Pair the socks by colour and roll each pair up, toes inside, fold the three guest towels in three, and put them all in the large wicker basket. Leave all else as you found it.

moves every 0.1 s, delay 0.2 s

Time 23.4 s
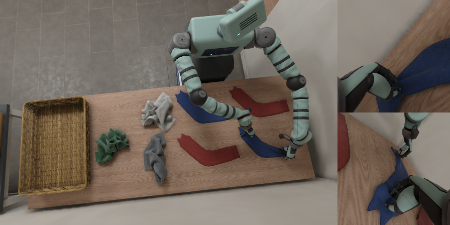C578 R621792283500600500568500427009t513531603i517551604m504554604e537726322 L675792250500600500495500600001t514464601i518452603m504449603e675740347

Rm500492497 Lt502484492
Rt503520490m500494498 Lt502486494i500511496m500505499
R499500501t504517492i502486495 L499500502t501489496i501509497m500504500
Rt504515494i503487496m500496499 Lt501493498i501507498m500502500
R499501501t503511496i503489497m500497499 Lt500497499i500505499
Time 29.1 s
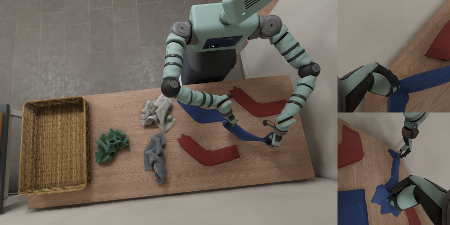C578 R583768298501600499571499429000t514536602i518548605m502545604e497697325 L639767268500600500491500600000t514462603i519453605m507456604e678719354

R460499514501499501500 L462499517500499500500e488499490
R459499514501498500500e465495515 L461499517
R459500514e464495518 L460499517501499500500
R459500514500499501500 L460499517501498500500
R459500514500499501500 L461499517
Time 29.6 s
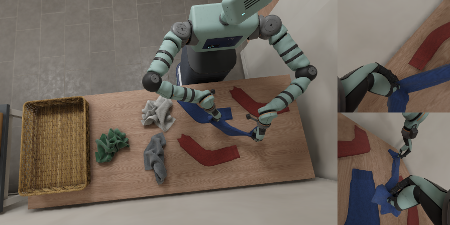C578 R561768305501600499573499432000t514536602i518548605m502545604e476695333 L618768277500600500489500599000t514462603i519453605m507456604e672719350

R460501514501499500500 L462500517500499501500
R462500513501499500500 L464500517500499501500
R464500513500498501500 L466500517500499500500
R467501513 L469500516500499500500
R470501514 L471500516500499500500
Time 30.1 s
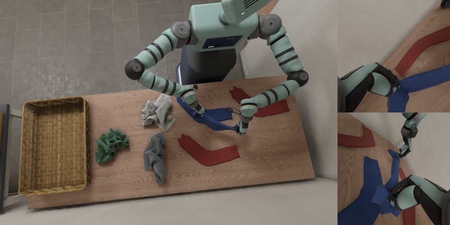C578 R539769312501600499575499434000t514536602i518548605m502545604e458694348 L597768285500600500486500599000t514462603i519453605m507456604e660720343

R475501514 L475500516
R479501514501499500500 L480501516
R484501513 L485501515
R489501513 L489501515
R492504514 L492504515500499500500
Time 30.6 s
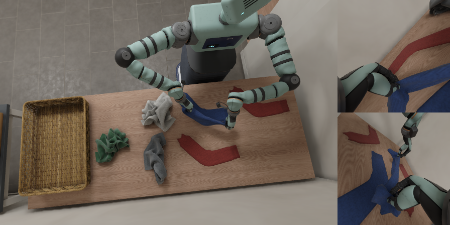C578 R526770319501600500576499434000t514536602i518548605m502545604e448693361 L583770293500600500485500599000t514462603i519453605m507456604e652721340

R494507515 L493507515
R495510514 L495509514
R496512514 L496512514
R497513513 L497513513
R498512512 L498512512
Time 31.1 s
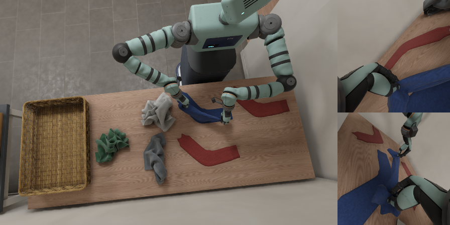C578 R522775326501600500575500434000t514536602i518548605m502545604e445695366 L579775301500600499484501599000t514462603i519453605m507456604e649723340

R499511511 L499511511
R500509510 L500509510
R501508510 L502508510
R502507510 L503507509
R504507509 L503507508
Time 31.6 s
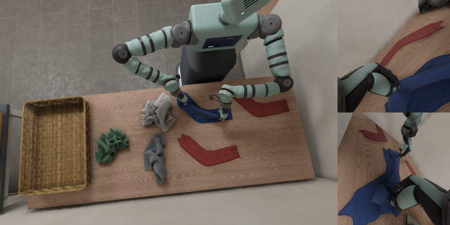C578 R521782332500600500576500434000t514536602i518548605m502545604e444699367 L578781306500600500484500599000t514462603i519453605m507456604e649728340

R504507507e503505493 L504507508
R505506507e504502491 L505506507
R506505507e506499488 L506505506e504501501
R505504505e509497488 L505504505
R504502504e507496488 L504502504
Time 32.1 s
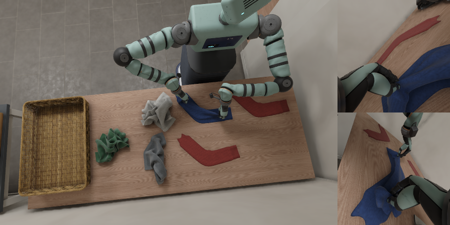C578 R523786335501600500575500434000t514536602i518548605m502545604e445701363 L580786310500600500484500599000t514462603i519453605m507456604e651730341

Re504497492
hold
L501499501
R501499500
hold
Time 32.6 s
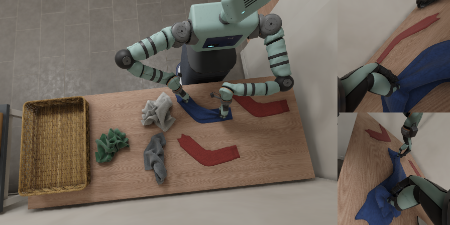C578 R523787336501600500575500434000t514536602i518548605m502545604e447699361 L581787311500600500484500599000t514462603i519453605m507456604e651730342

hold
L502499501
R502499501 L503499501
R503499501
hold
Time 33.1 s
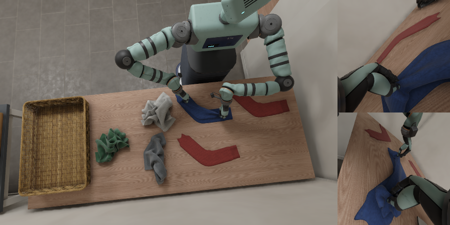C578 R524787336501600500575500434000t514536602i518548605m502545604e447700360 L582787311500600500484500599000t514462603i519453605m507456604e652730342

hold
hold
R500500501 L500500500
R500503501 L500503500
R500505501 L500506499
R501505500499500501500 L500506499
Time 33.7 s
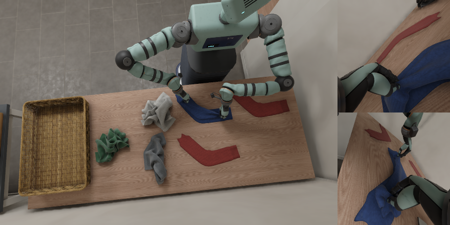C578 R524788336500600500576500434000t514536602i518548605m502545604e447700360 L582788310500600500484500599000t514462603i519453605m507456604e652730342

R501503500 L500504499
R500501501t503527485i498479490m502492496 Lt503472482
Rt502522489i498482492m502494497 L501500501t502479488i497518491m498508496
R501499501t502520490i498483492 Lt500494498i498508497m497502499
Rt500515494i498487495m501496499 L501500501t498506502i498500500m498497501
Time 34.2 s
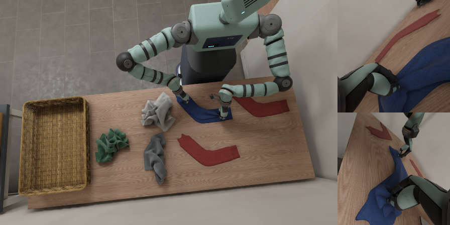C578 R524791336500600499576500434000t515536603i519548605m503546604e448702359 L581790310500600500485500599000t514462603i519453605m506456604e651732343

R501499501t501501500i496498499m500501500 Lt498509502i498498500m498495501
Rt500492502i495506502m500503501 Lt499511502i499497500m499493501
Rt501490502i498506501m500503500 L501499501t499509501
Rt502490502i498506501 Lt500507500i500497500m500498500
R501499501m500502500 L501499501t500507500i500496500m500499500
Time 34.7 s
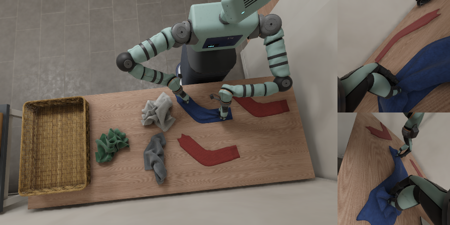C578 R524791336500600499576500434003t512532604i519548605m503549605e448702359 L581790310500600500484500599009t513471605i517451605m503449605e651732343

Ri499504500m500503500 Lt500506500i500495500m500499500
Ri500502500 Li500497500
Ri500502500 Lt500502500i500499500m500499500
Rt500497500i500503500m500503500 Lt500504500i500498500m500496500
Rt500495499i500504500m500504500
Ri500503500 Lt501500500
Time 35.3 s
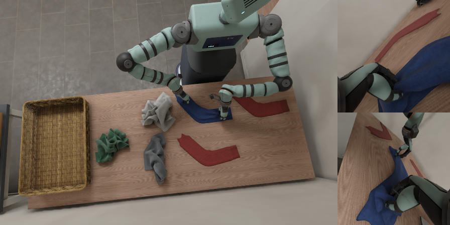C578 R524791336500600499576500434013t513527605i518552605m503552605e448702358 L582791310500600500484500599019t512478605i517446605m503448605e651732343

Rt500497500 Lt500498500
Rt500497500i500503500m500503500 Lt501500500i500496500m500496500
R500499501t500497500i500504500m500504500 Lt500501500
Rt500497500
R501499501
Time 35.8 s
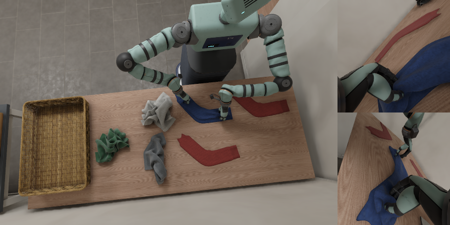C578 R524791336500600499576500434022t512522604i518556605m503557605e448702359 L582791310500600500484500599024t513479605i517443605m503443605e651732343

Rt500496500i500504500m500503500 Lt500503500i500498500m500498500
Rt500495500i500506500m500504500 Lt500505500i500496500m500496500
hold
Ri500505501m500503501 Lt500503500
hold
hold
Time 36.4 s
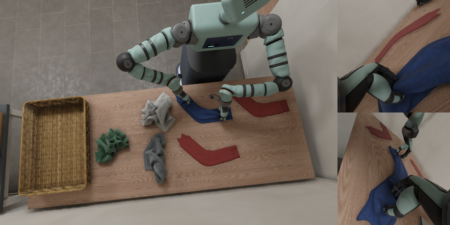C578 R524791336500600499576500434035t512516604i518564605m503563605e448702358 L582791310500600500484500599034t513484604i518437605m503437605e651732343

Rt500497501i500503500m500503500 Lt500503500i500498500m500498500
hold
L501499501m500498500
Rt501499500m500502500 Lt500501500
Ri501501499
hold
Ri500500499
Ri500499500
hold
Ri500498501
Rm501500500
R501498501m500499500
R501494500 L501494501
R501489499 L501489501
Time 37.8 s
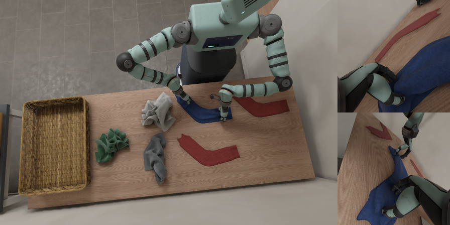C578 R524791336500600499576500434040t513513604i518566606m504566605e448702358 L582791310500600500484500599039t513486604i518435605m503435605e651732343

R502484498501501500500 L501484501500501501500
R503481497e504481499 L502481502e503495499
R504482495e507480496 L503482502e504490497
R507484494e507485494 L506485501
R513486493500499500500e512491488 L513487501
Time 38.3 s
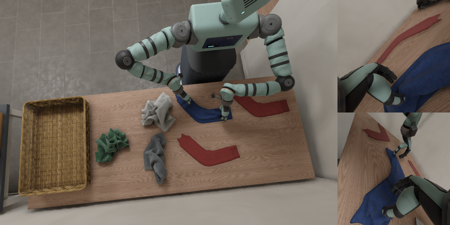C578 R525784334500600500575500434039t513513604i518565606m503565605e449695359 L582784310499600500485500599039t513487604i518435605m503435605e653728342

R520488492t500501500e515493481 L520488503
R529489490500498500500e523494473 L529489504
R536489488i500499500e530496468 L536490504t500498500i500501500m500501500
R542490488499498500500m500499500e535496466 L543491504t500499500
R545491488499498500500m500500501e540495466 L546491505
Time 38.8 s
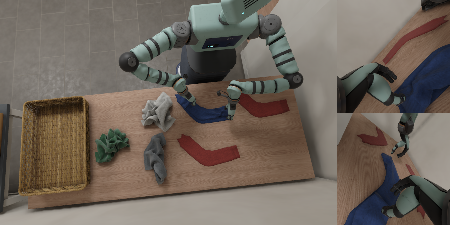C578 R535778329500600501576501436039t513514604i518565606m503565605e459691347 L593778311499600500485500599039t513487604i518435605m503435605e665723346

R547492490500498499500t500505500i500497500m500499500 L548492505m500501500
R548492492500498499500t499500500i500499500 L549494506t500499500
R546494494499498500500t500501500m500498500 L547495506i500501500
R544496496 L545495505
R541497500500499499500m500499500e542499486 L542497505t500496500i500503500m500502500
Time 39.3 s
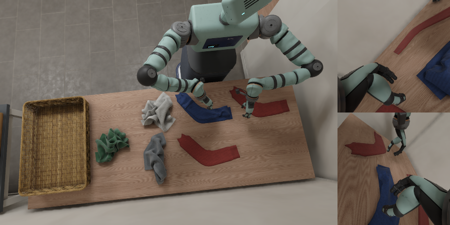C578 R561774323500600501579501438035t513516605i518563606m503564605e483689332 L619774313499600499485500599037t513485604i518436605m503436605e687716364

R539498504i500499500 L539499505t500499500i500501500m500501500
R540499510t500501500m500499500 L539500506t500496500i500503500m500502500
R542501516 L541501507501500500500t500499500i500501500
R543502521499501499500m500499500 L542502507t500501500i501500500
R543503524i500499500e550508499 L541503508500501500500t500501500i500499500
